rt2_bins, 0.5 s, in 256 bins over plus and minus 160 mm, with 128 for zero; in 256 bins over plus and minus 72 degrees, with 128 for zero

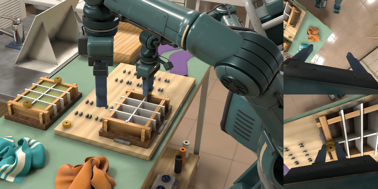R 325 -437 103, 0 0 -100, 46 89 0, 29. L 469 117 447, 0 0 -100, 0 100 0, 110. Base. Camera 438 844 867, -6 -85 -52, -100 5 3

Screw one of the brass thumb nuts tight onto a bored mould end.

0 128 128 128 129 128 23 255 128 128 128 128 128 128 0 128 128 128
